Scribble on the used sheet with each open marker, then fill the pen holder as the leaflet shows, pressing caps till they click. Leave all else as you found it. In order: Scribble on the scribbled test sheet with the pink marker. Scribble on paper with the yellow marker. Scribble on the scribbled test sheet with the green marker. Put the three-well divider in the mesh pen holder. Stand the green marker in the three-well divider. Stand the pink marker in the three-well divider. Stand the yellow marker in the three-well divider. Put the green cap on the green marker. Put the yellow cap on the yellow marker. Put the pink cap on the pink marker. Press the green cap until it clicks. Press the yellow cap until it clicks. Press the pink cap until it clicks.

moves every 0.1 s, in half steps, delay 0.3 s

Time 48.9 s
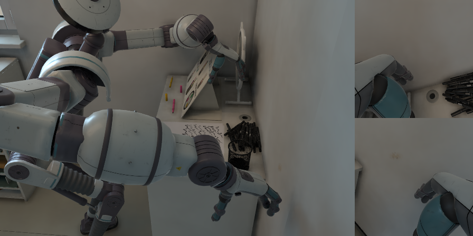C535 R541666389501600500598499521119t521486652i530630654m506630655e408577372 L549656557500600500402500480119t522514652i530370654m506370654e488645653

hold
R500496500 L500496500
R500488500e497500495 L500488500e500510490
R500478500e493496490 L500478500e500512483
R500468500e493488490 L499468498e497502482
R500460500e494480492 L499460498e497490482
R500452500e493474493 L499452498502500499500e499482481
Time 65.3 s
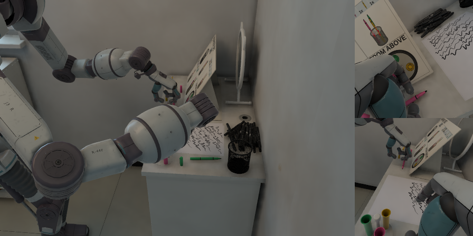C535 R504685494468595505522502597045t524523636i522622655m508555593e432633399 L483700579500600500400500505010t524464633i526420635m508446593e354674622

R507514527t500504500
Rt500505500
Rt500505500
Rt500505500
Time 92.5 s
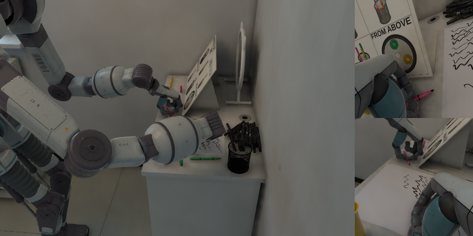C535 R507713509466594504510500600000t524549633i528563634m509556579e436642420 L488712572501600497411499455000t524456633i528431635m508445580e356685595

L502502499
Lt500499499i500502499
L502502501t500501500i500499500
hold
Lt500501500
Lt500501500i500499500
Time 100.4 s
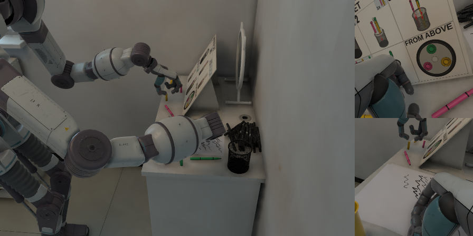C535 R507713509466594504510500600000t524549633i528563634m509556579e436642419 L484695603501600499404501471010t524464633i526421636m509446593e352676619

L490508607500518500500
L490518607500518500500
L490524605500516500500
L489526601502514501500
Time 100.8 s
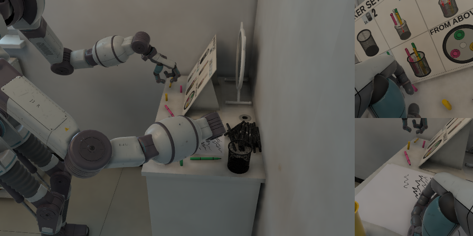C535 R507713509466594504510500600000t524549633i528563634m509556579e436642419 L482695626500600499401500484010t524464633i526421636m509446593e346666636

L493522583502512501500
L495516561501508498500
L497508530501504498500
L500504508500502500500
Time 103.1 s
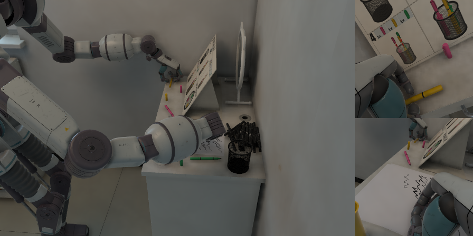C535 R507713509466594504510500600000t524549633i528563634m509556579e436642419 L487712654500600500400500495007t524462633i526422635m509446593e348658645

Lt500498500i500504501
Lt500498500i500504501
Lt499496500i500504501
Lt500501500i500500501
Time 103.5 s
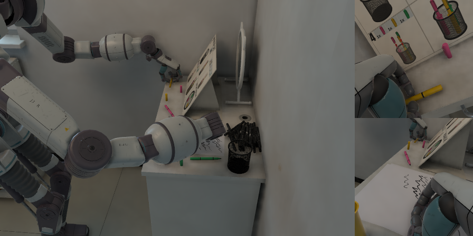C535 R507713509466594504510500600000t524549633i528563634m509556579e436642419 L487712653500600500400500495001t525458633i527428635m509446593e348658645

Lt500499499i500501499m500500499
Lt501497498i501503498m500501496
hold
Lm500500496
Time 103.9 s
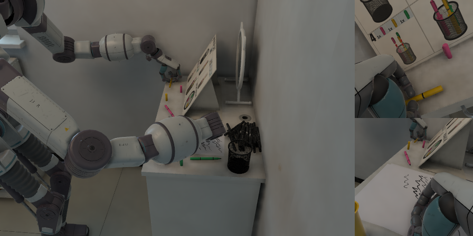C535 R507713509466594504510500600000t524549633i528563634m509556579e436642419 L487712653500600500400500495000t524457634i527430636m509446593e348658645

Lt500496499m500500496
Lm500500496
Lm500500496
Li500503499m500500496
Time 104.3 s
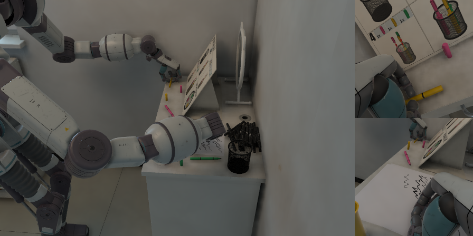C535 R507713509466594504510500600000t524549633i528563634m509556579e436642419 L487713654500600500400500495000t524457633i528430634m509446588e348658645

hold
Lm500499497
hold
R498494499e502492492 L502498501
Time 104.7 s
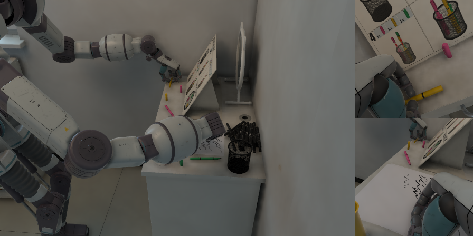C535 R507713509466594504510500600000t524549633i528563634m509556579e436642419 L487713653500600500400500495000t524456633i527430635m509446583e348658645

R499474502500500500500 L502490501m500499498
R515462519500500492500 L502476501
R533466543499500483500 L500462500
R546478563497500476500 L498460479498506501500
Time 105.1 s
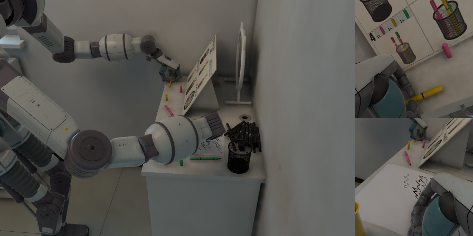C535 R507711509466594503510500600000t524549633i528563634m509556579e436641418 L487712653500600500400500495000t524456633i527430635m509445581e348658646

R553490576496500470500t503514492i503489493 L497466445494514505500e507496504
R557496577497500468500t502510494i502492495m500501497 L499474418492520506500e513502498
R557500575499500468500t501506496i502496497 L499480404490524507500
R544514556499500475500t501502498i501500499m500501497 L498484398490526507500
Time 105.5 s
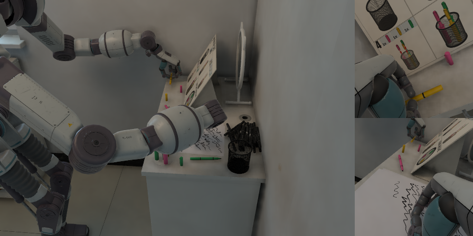C535 R515705519479598502510500600000t524549633i528563634m509556579e441639425 L487704650499600499400499499000t524455633i527430635m509445579e348656648

R520536531t499498499i498503500 L497486397487526509500
R506544508500500494500t500498500m500499503 L497486397487526509500
R502532501m500498506 L499486396487526509500
R501516498t501503499i501497499m500498507 L499490396487526509500
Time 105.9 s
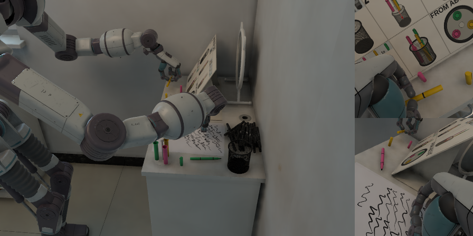C535 R527707533498600500510500600000t524549632i530564634m509557576e444639436 L486700629494600493402495517000t524455633i527430635m509445579e353656647

Rt501511495i502490495m500499505 L498492398487526509500
Rt502516491i503485491m500500501 L498494398488526507500
Rt502515492i502485491m500501498 L499498396488524507500e542522464
Rm500501497e503494497 L497502395487524509500e543524458
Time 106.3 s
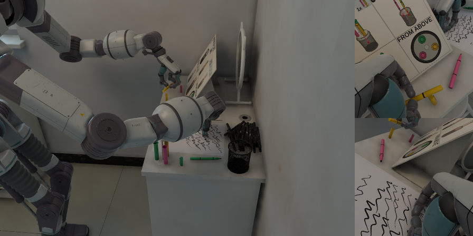C535 R527713534500600500509500600000t524548632i529565634m509555582e443640437 L485697606486598487407491536000t524455633i527430635m509445579e361658644

Rt504514493i504485491m500501497 L498504393487526509500
L501506396488526507500
Rt504515493 L498510398487526509500
Rt504515492 L498512398487526509500
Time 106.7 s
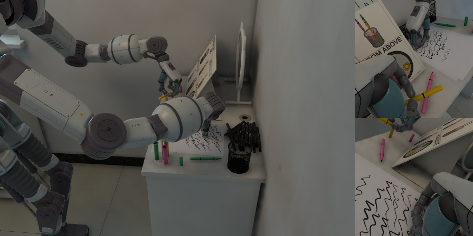C535 R527712534500600500509500600000t523550631i528563634m509556580e444640436 L484696580476595482418490556000t524455633i527430635m509445579e370662636

Rt504516492i503484490 L498516398490524507500
L498518398490524507500
L498516398490524507500
L498516398488524507500
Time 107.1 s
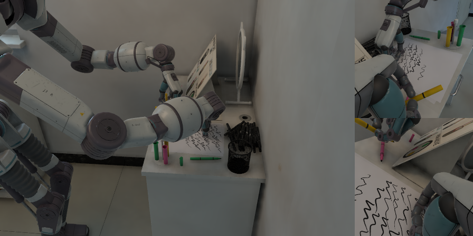C535 R527713534500600500509500600000t523550631i528563634m509556579e444640436 L483699560468593480430491570000t524455633i527430635m509445579e380666625

L498518398488524507500
L498516412490522505500
L501512434493516504500
L499506460495510503500
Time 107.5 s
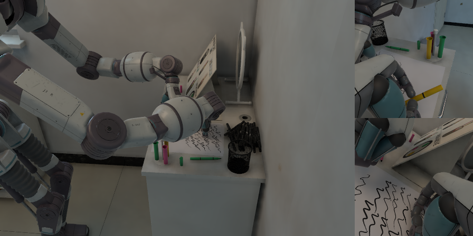C535 R527713534500600500509500600000t523550632i529563634m509556579e444640436 L483702537459589479445494583000t524455633i527430635m509445579e391669612

L499502483
hold
hold
hold
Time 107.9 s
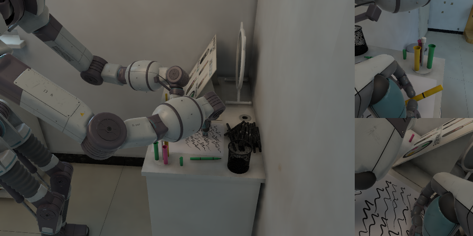C535 R527712534500600500509500600000t523550632i529563634m509556579e444640436 L482704524454587480455497589000t524455633i527430635m509445579e396669605

R500504500
R500508500
hold
hold
hold
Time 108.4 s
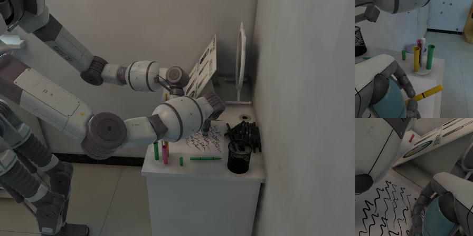C535 R527713534500600501509499600000t523550632i529563634m509556579e444640437 L482704524454587480454497589000t524455633i527430635m509445579e396669605

L502500501
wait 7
Lt502497499i501504498
hold
hold
hold
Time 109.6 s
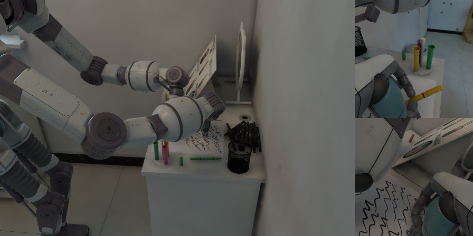C535 R527713534500600501509499600000t523550632i529563634m509556579e444640437 L482704525454587480454497589000t524455633i527430635m509445579e396669605

hold
hold
hold
hold
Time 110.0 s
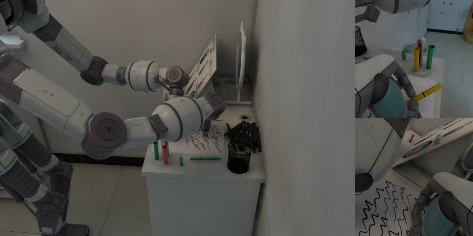C535 R527713534500600501509499600000t523550632i529563634m509556579e444640437 L482704525454587480454497589000t525456633i528431635m509445579e396669605

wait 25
Lt499497499
hold
hold
hold
hold
hold
hold
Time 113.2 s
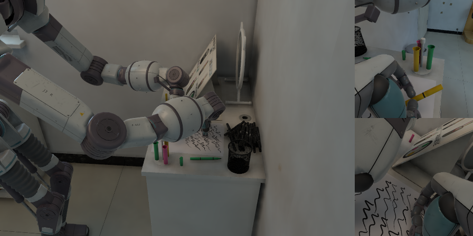C535 R527713534500600501509499600000t523550632i529563634m509556579e444640437 L482704525454587480454497589000t525456633i528431635m509445579e396669605

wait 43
L498506499
L494510498
L496512499
L499510498
L497508489
L495504482
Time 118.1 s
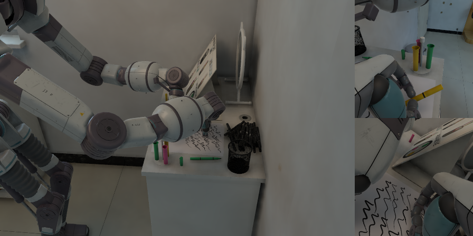C535 R527713534500600501509499600000t523550632i529563634m509556579e444640437 L481705524454587480454497589000t525456633i528431635m509445579e395670605

L492502491
L490502505
L488502519
L488500526
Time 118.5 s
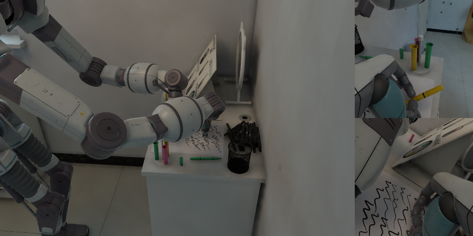C535 R527713534500600501509499600000t523550632i529563634m509556579e444640437 L480707522454587480454497589000t525456633i528431635m509445579e394671604

L489500518
L491502504
L494502486e495508488
L495500476
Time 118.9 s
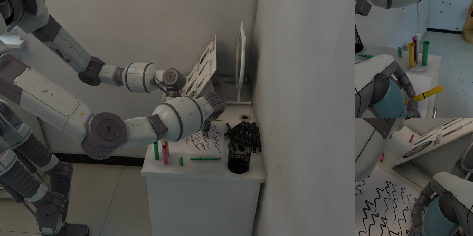C535 R527713534500600501509499600000t523550632i529563634m509556579e444640437 L477707526455587480454497589000t524456633i528431635m509445579e391671607

L493500475
L492502485
L489502503
L489502518
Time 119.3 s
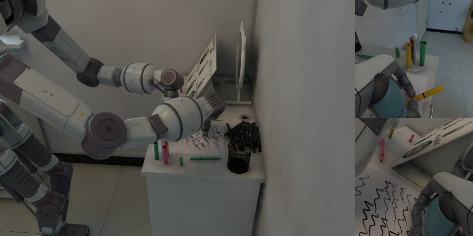C535 R527713534500600501509499600000t523550632i529563634m509556579e444640437 L476707522454587480454497589000t524456633i528431635m509445579e390672605

L489502524
L490500520
L490500505
L492502491t501497499
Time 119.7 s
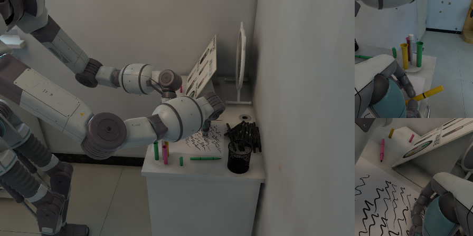C535 R527713534500600501509499600000t523550632i529563634m509556579e444640437 L473707524455587480454497589000t524456633i528431635m509445579e387672607

L492502479
L493500475
L492502483
L491502495
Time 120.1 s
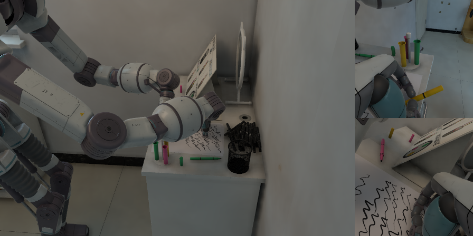C535 R527713534500600501509499600000t523550632i529563634m509556579e444640437 L471707524455587480454497589000t525456633i528431635m509445579e386673607

L488500511
L489500524
L491502522
L490502514
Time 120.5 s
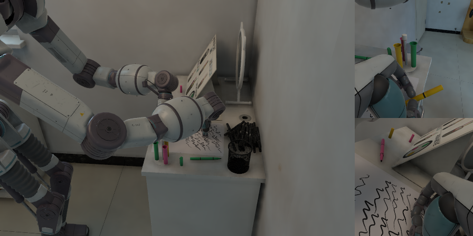C535 R527713534500600501509499600000t523550632i529563634m509556579e444640437 L469707522454587480454497589000t525456633i528431635m509445579e384674608

L490500497
L492498483
L496488484
L500476494
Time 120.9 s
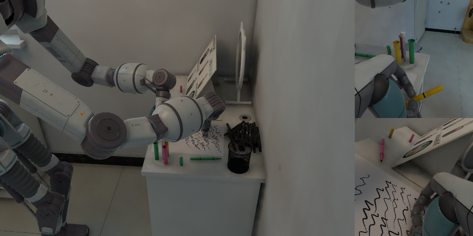C535 R527713534500600501509499600000t523550632i529563634m509556579e444640437 L466707525455587480454497589000t525456633i528431635m509445579e382674610

L502468501
L502468501
L502480501
hold
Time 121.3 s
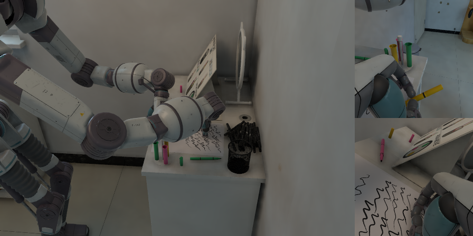C535 R527713534500600501509499600000t523550632i529563634m509556579e444640437 L466703523455587480454497589000t525456633i528431635m509445579e383673610

L500500500
hold
hold
hold
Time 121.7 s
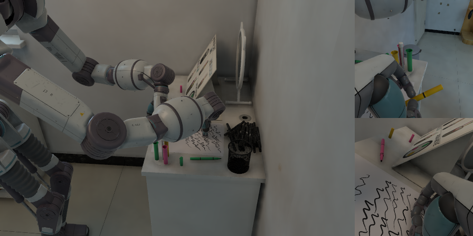C535 R527713534500600501509499600000t523550632i529563634m509556579e444640437 L466700523454587480454497589000t525456633i528431635m509445579e384673610

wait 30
R501484498 L507496527502490499500
R501464490t504515492 L512490558507478498500
R502458459t503509495i501492494m500499503 L515484579509470496500
R499470425500496500500t502496499i499506499m500500507 L514484587509466496500e454492545
R500482400500494500500t502487502i498516501m500499512 L516484588509464496500
R501486394499494502500t501486502i498517501m500499510 L517484586510464495500
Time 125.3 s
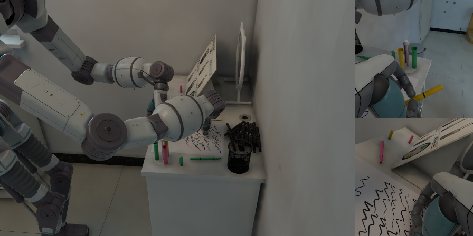C535 R527707530500600500509500600000t523550632i528563634m509556580e444638432 L468698534459588477442494581000t525455633i528431635m509445579e379671617

R502492392499494502500e483484435 L518484589510464495500
R501492394499494502500m500500503e483482437 L518488590510464495500
R501490394499496502500i500501500e482484441 L516490590511466497500
R500490398499496502500i500499500 L516494590511466497500
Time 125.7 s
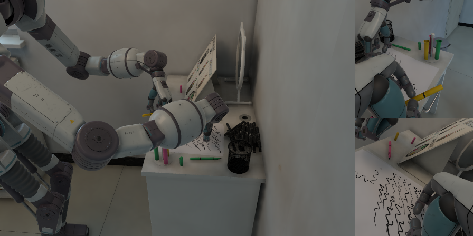C535 R527703507501600500505500600009t524537633i526580635m509554592e440636416 L473694553469591473422491562000t525455633i528431635m509445579e368669627

R502492415499496502500t500501500 L518498589512464495500
R501496438499496502500 L516502588510464495500
R501500469 L516506588510464495500e466496511
L518510589512464495500e469500506
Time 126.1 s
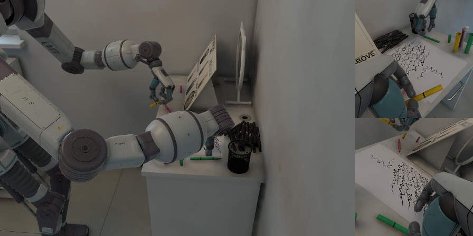C535 R527701488500600500502500600011t524536633i526580635m509554593e435633404 L476692571477594473409490541000t525455633i528431635m509445579e360666634

R499500502 L516514588512466495500e472500502
L519516587512466495500
L519520587512464495500
L517524586512464495500
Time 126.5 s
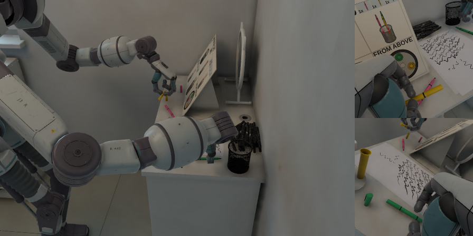C535 R527701482500600500501500600010t524537633i526580635m509554593e435632403 L480694590487596475401491514000t525455633i528431635m509445579e353666636

L517526586512464495500
L519526587512464495500
L519528587512464495500
L516530582511466497500
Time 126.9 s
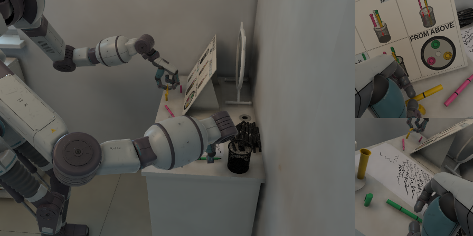C535 R527701482500600500501500600010t524537633i526580635m509554593e435632403 L485698610496598480401494486000t525455633i528431635m509445579e349667635

L511540562509474498500
L508548538507484498500
L503544518505492497500
L501532504
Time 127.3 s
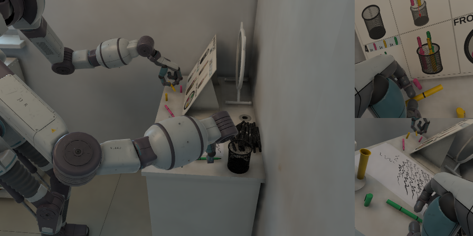C535 R527700482500600500501500600010t524537633i526580635m509554593e435632403 L488704629503599487408498461000t525455633i528431635m509445579e349669631

L501518498
L499508498502500501500
L501502498
L501502498
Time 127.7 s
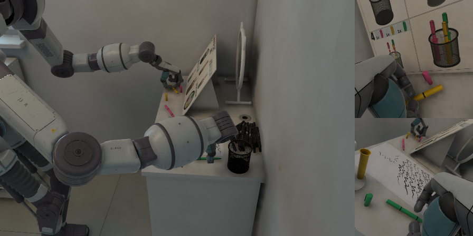C535 R527700482500600500501500600010t524537633i526580635m509554593e435632403 L489712632505599489410499456000t525455633i528431635m509445579e348671629

Lt500498500
Lt500499500i500501500
Lt500501500i500499500
hold
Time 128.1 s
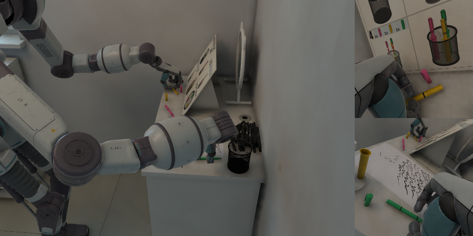C535 R527701482500600500501500600010t524537633i526580635m509554593e435632403 L489712632505599490410500456000t525455633i528431635m509445579e348671628

Lt500501500i500499500
Lt500502500i500498500
Lt500504500i499496500
Lt500508500i499491500m500501504
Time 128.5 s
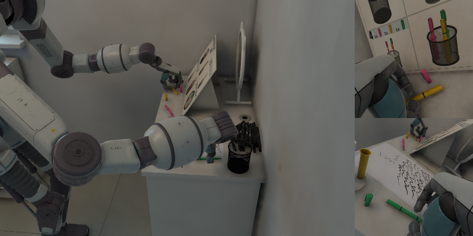C535 R527701482500600500501500600010t524537633i526580635m509554593e435632403 L489712632505599490410500456000t525456633i528430635m509445579e348671628

Lm500500507
Lt499503500i499495500m500500507
Lm500500508
Lt500499500m500500506
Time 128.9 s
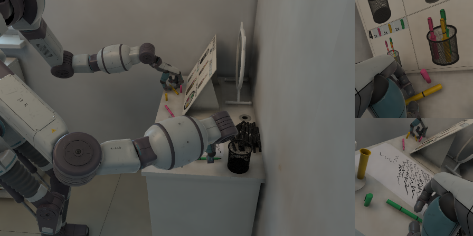C535 R527701482500600500501500600010t524537633i526580635m509554593e435632403 L489712632505599490410500456007t525462633i527423635m509445581e348671628

Lm500500505
hold
hold
hold
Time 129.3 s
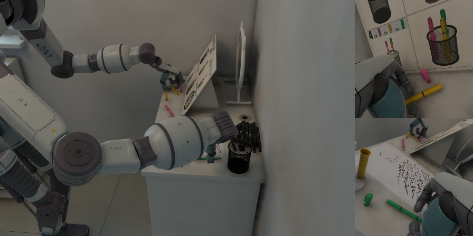C535 R527701482500600500501500600010t524537633i526580635m509554593e435632403 L489712632505599490410500456010t524463633i526420635m509445591e348671628

Lm500500501
L498498499
hold
L500500500
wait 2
R509514513
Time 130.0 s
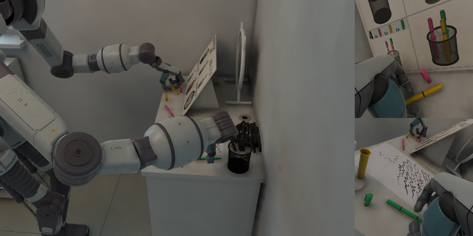C535 R527701482500600500501500600010t524537633i526580635m509554593e435632403 L489712632505599490410500456010t524463633i526420635m509445593e348671628

R517526526
R522532531500498500500
R521530529
R515530521
R507530510499500498500
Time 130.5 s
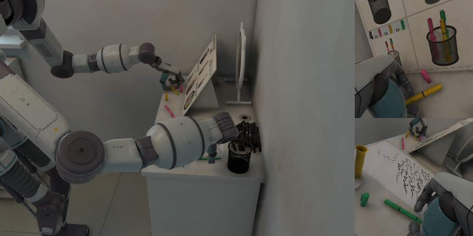C535 R531705486499600500500500600010t524537633i526580635m509554593e438634409 L489712632505599490410500456010t524463633i526420635m509445593e348671628

R503526505
R500522500
R500512500
hold
